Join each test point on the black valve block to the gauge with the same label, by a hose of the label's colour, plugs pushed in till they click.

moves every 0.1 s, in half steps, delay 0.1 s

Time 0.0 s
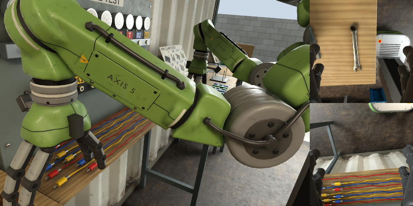C521 R548567460500600500449500414126t518426647i518574647m482574647r482426647e590530401 L466567320500600500551500586126t518574647i518426647m482426647r482574647e538531317

R502500500 L502500500
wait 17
R500498500 L500498500500502500500t500499500i500501500m500501500r500499500
R496496503504508501500t500506500i500494500m500494500r500506500 L494496503496510501500t500494500i500506500m500506500r500494500
R491492507506516503500t500512500i500489500m500489500r500511500e500500502 L489492508494518499500t500488500i500512500m500512500r500488500e494500501
R485490512508522503500t500511500i500489500m500489500r500511500 L484490512490526497500t500489500i500512500m500512500r500488500
R482490515511524505500t500509499i500490499m500490499r500510499e497502505 L478488513488532498500t500491500i500511500m500511500r500489500
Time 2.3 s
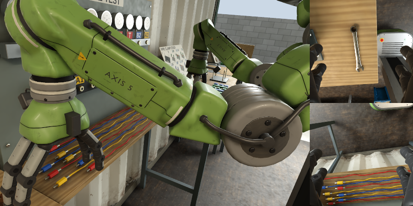C521 R547566460499600503444502417119t518433647i518567647m482567647r482433647e590530401 L465566321500600497557502582119t518567647i518433647m482433647r482567647e537530318

R480488517513526504500t500506500i500489500m500489500r500511500 L476488515488534498500t500494500i500511500m500511500r500489500
R480488517513528504500t500505500i500489500m500489500r500511500 L478488515488534500500t500495500i500511500m500511500r500489500
R480488515513528504500t500505500i500488500m500488500r500512500 L478488515488534500500t500495500i500511500m500511500r500489500
R480488515513526504500t500507500i500489498m500489498r500511498 L478486515488534498500t500493500i500511497m500511497r500489497
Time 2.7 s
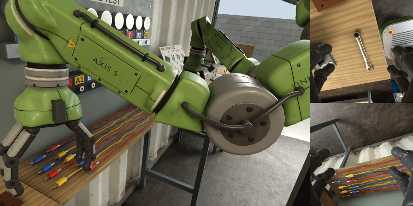C521 R542564464498599511430506429095t518443647i518554647m482554647r482446647e589532403 L460564324501599488575508566094t518557647i518447647m482447647r482553647e531527319

R482488515513526504500t500508500i500489493m500489493r500511493 L480486515488534498500t500492499i500511492m500511492r500489492
R482488515513528506500t500508500i500488487m500488487r500512487 L480488513488534500500t500491500i500512487m500512487r500488487
R480488515513528506500t500509497i500488486m500488486r500512486 L478488513488534500500t500491497i500512487m500512487r500488487
R480486517511528505500t500509494i500489491m500489491r500511491 L478488513488534498500t500491493i500511491m500511491r500489491
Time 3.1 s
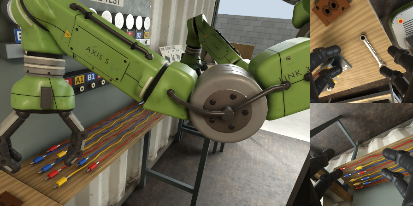C521 R538561468498598521417510446070t518452647i518538640m482538640r482462640e587534405 L455561327498598479589512544069t518548646i518462639m482462639r482538639e527524321

R482488515511526505500t500509490i500490496m500490496r500510496 L480488515488534498500t500491490i500510496m500510496r500490496
R482488515513526504500t500511487i500497499m500497499r500503499 L480488515488534500500t500489487i500502499m500502499r500498499
R482488515513528504500t500511490i500496499m500496499r500504499 L480488513488534500500t500489491i500504500m500504500r500497500
R480488517513528504500t500509495 L480488513488534498500t500492495i500502500m500502500r500498500
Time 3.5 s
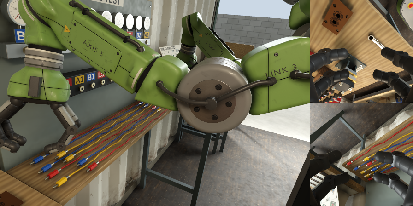C521 R533559471500596529407511464045t518465636i518526631m482526631r482474631e584536408 L450559330493595471597513519044t518534636i518474631m482474631r482526631e523522323

R480488515513526504500t500507498 L480488515488534498500t500494499
R480488515513526504500t500498501i500494498m500494498r500506498 L478488515488534500500t500503503i500505498m500505498r500494498
R480488515511528505500t500502499i500499500m500499500r500501500 L478488513488534500500t500497500i500501500m500501500r500499500
R480486517513528504500 L480488513488534498500
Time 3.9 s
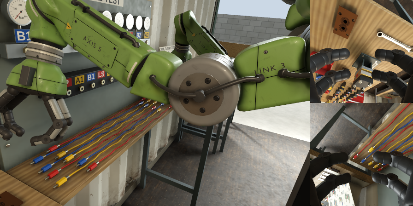C521 R529557475504593537402510485033t518474631i518523630m482523630r482477630e579536410 L445557333486593465599512493034t518527632i518476630m482476630r482523630e521521325

R480488517513526504500t500503499i500502501m500502501r500498501 L480488513486534498500t500496498i500498501m500498501r500502501
R480488515513526504500 L480488515486534500500
R482488515513528504500 L480488513488534500500
R482488515513528504500 L480486513488534500500
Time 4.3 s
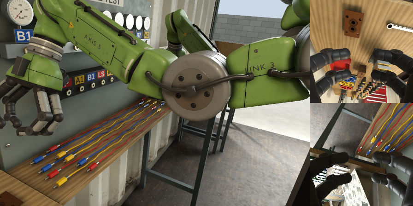C521 R524554479509589544400507505032t518476630i518523630m482523630r482477630e574536413 L440554336478589460594508468031t518524631i518476631m482476631r482523631e519520327

R480488517513526504500 L480488513488534498500
R480488517511526507500 L480488513488534498500
R482490513511524505500 L481490511490530499500
R485490510508520503500 L485490508492526499500
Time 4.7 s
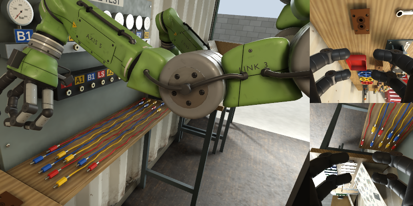C521 R520552483516586549403503526032t518476630i518523630m482523630r482477630e568535416 L435552339470586458583503445031t518524631i518476631m482476631r482524631e518520329

R493492505506512501500 L493494505494516499500
hold
hold
hold
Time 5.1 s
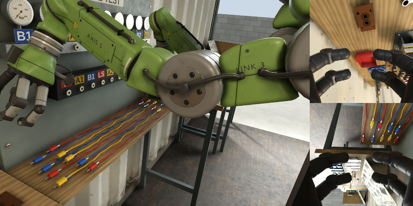C521 R517550484520584551406500535032t518476630i518523630m482523630r482477630e564534417 L432551340465584459576499435031t518524631i518476631m482476631r482524631e518520329

hold
hold
L504498497
R504498499
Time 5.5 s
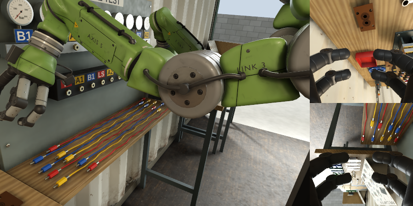C521 R518550484520584551406500535032t518476630i518523630m482523630r482477630e564534417 L432551340465584459576500435031t518524631i518476631m482476631r482524631e518520329

hold
hold
hold
hold
B499494502
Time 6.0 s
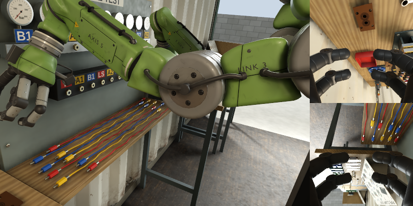C521 R518550484520584551406500535032t518476630i518523630m482523630r482477630e564534417 L433551340465584459576500435031t518524631i518476631m482476631r482524631e518520329

B496482504
B494469507
R511502509498500502500 B492459510
B490450512
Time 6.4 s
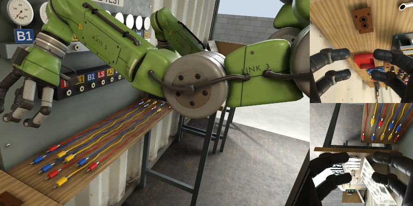C521 R520550487519583552406501534032t518476630i518523630m482523630r482477630e568534422 L436551342466584459577499436031t518524631i518476631m482476631r482524631e523520334

B489444513
B489442514
B490444514
R495498495 B490448513
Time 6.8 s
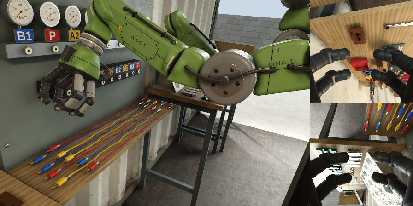C521 R532550504517584552405500531032t518476630i518523630m482523630r482477630e581534439 L453550356467584457579500439031t518524631i518476631m482476631r482524631e539520349

B491454511
B493463508
B495475506
B497488503
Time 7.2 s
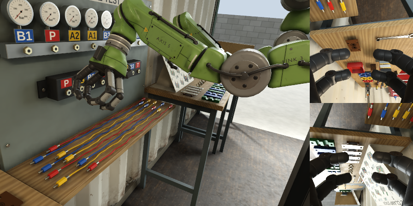C521 R539551518515584552404500527032t518476630i518523630m482523630r482477630e591534454 L466550367468584456581500442031t518524631i518476631m482476631r482524631e552520363

hold
hold
hold
hold
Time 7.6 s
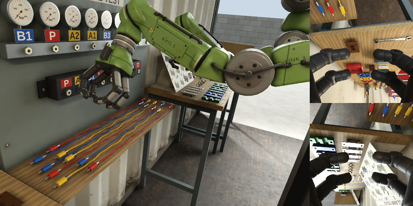C521 R540550519515584553404500527032t518476630i518523630m482523630r482477630e592534456 L468551368469584456581500442031t518524631i518476631m482476631r482524631e554521365

hold
hold
hold
hold
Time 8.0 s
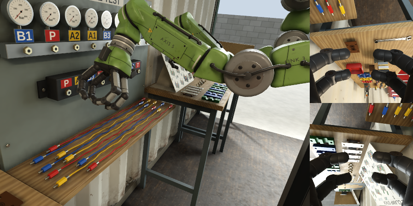C521 R540550519515584552404500527032t518476630i518523630m482523630r482477630e593534456 L468551368469584456581500442031t518524631i518476631m482476631r482524631e554520364

hold
hold
R502502498 L502504498
R504512499e498514500 L504512499e498514500
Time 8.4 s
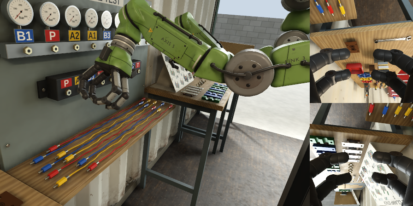C521 R540550519515584553404500527032t518476630i518523630m482523630r482477630e593534456 L468551368469584456581500442031t518524631i518476631m482476631r482524631e554520365

R504526499e498528500 L504524499e498526500
R502538500e498538500 L502536500e498538500
R500546500e500542500 L500546500e498544500
R500552500e500548500 L502552500e500548500
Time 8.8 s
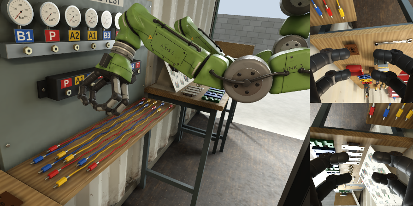C521 R540556519515584552404500527032t518476630i518523630m482523630r482477630e593539456 L468556368469584456581500442031t518524631i518476631m482476631r482524631e555525364

R502550498e500548500 L502550500e500548500
R504544497e500546500 L502544500e498546500
R504544499e498546500 L502542500e498546500
R502544500e498546502 L502544500e498546500
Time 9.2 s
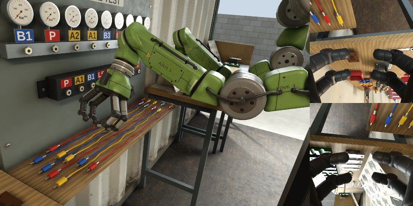C521 R540566519515584553404500527032t518476630i518523630m482523630r482477630e593549456 L468567368469584456581499442031t518524631i518476631m482476631r482524631e555536364

R502542500e498544500 L502544498e498544500
R502540500e498542500 L502542498e498542500
R502540500e498542500 L502540500e498542500
R502540498e498542500 L502538500e498542500
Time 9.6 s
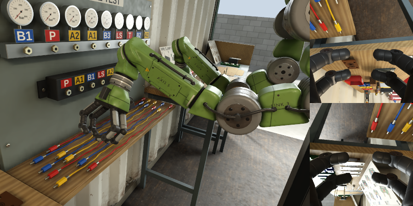C521 R540576519515584553404500527032t518476630i518523630m482523630r482477630e593559456 L468576368469584456581500442031t518524631i518476631m482476631r482524631e555545364

R502542498e498542500 L502540500e498542500
R502540500e498542500 L502540498e498542500
R502540500e498542500 L502542500e498542500
R500540500e498542500 L502540500e498542500
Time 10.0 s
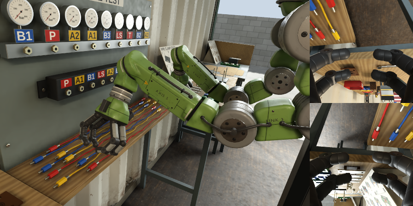C521 R540585519515584553404500527032t518476630i518523630m482523630r482477630e593568456 L468585368469584456581500442031t518524631i518476631m482476631r482524631e555554364

R500536498e496538501 L502536500e498540500
R502526498e496532503 L502526498e496534501
R502512500e496520503 L502512498e496520501
hold
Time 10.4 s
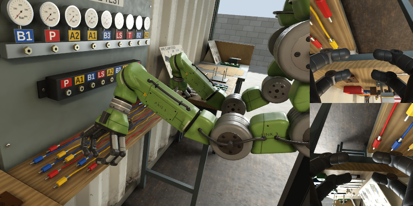C521 R540592519515584552404500527032t518476630i518523630m482523630r482477630e593576456 L468593368469584456581499442031t518524631i518476631m482476631r482524631e555562365

hold
L502500500
hold
hold
R499508504500502500500 L499508508502498502500
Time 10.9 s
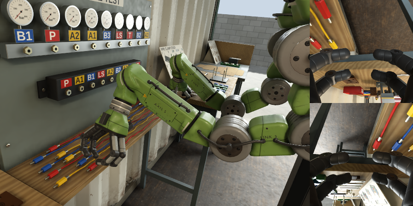C521 R540593519515584553404500527032t518476630i518523630m482523630r482477630e592577456 L468593368469584456581500442031t518524631i518476631m482476631r482524631e554563365

R495518511498504500500 L497520523505496503500
R493530519496506503500 L495530535507494505500
R489540526494510503500 L492538545509492505500
R488542530494510503500 L493542551511490507500
